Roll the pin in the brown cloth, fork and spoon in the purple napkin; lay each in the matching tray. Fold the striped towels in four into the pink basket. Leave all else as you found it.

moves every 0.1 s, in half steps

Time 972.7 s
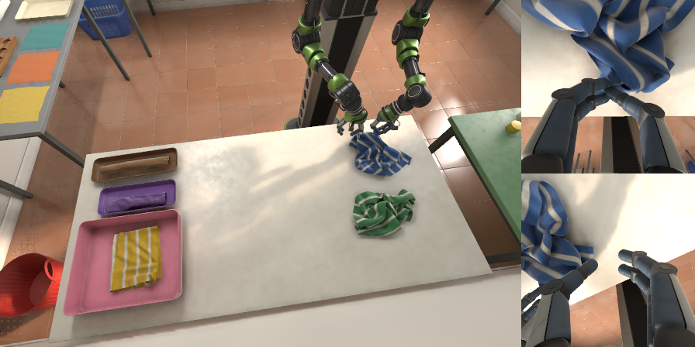C564 R599738420500600500405500531029t500476646i512523647m488522646e549681505 L639745427500600498400500496000t500505642i512492645m488496643e663681514

L507428493488500500500
L507430491484502500500
L508430489482502497500
L506430485482502497500
L507432481482500497500
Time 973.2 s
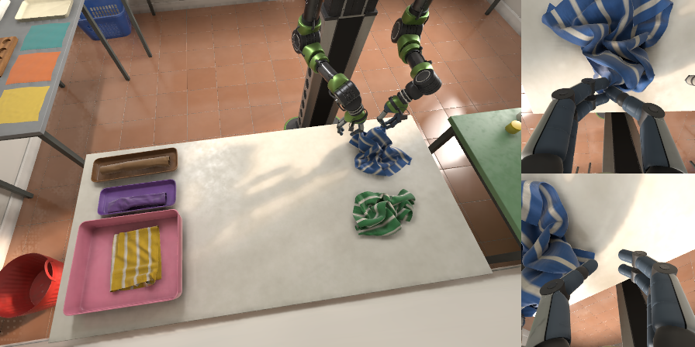C564 R599738420500600500405500531029t500476646i512523647m488522646e549681505 L640730424501599487400500497000t500505642i512493645m488496643e663681518

L507432479482500497500
L510434475482500497500
L511434471480500497500
L511434467480500497500
L509434465480500497500
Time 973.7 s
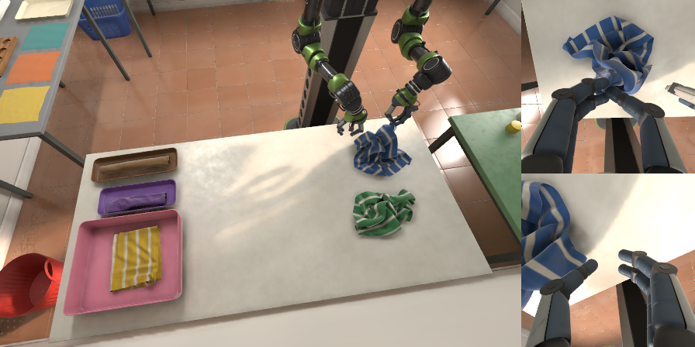C564 R599738420500600500405500531029t500476646i512523647m488522646e549681505 L643715417503596472400502497000t500505642i512492645m488496643e663681517

L510436463482498497500
L510438459482498497500
L510440459483498495500
L510444459483500495500
L507452467484500496500
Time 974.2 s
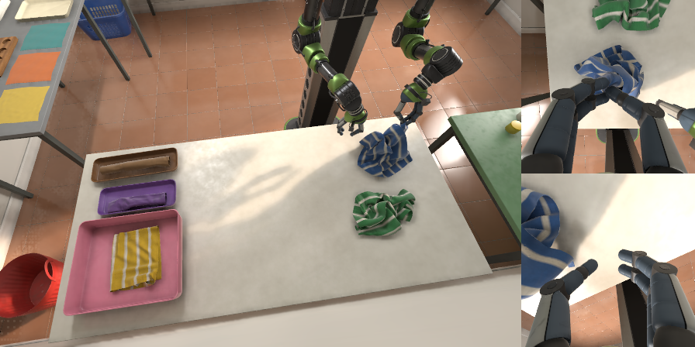C564 R599738420500600500405500531029t500476646i512523647m488522646e549681505 L645702408506592461400504496000t500505642i512492645m488496643e663681512

L506466475488500498500
L504480486
L501490494
L500496500
hold
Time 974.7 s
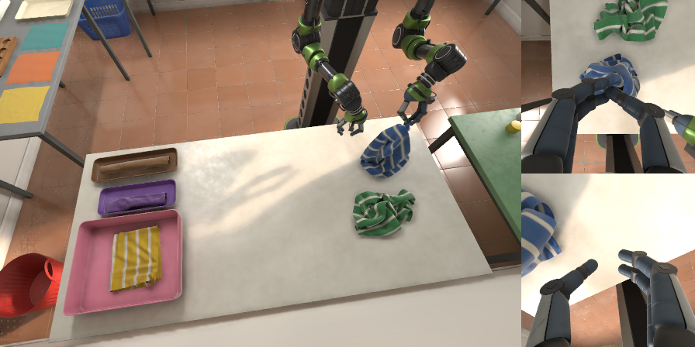C564 R599738420500600500405500531029t500476646i512523647m488522646e549681505 L645699405506590457400505495000t500505642i512492645m488496643e663681509

hold
hold
hold
hold
hold
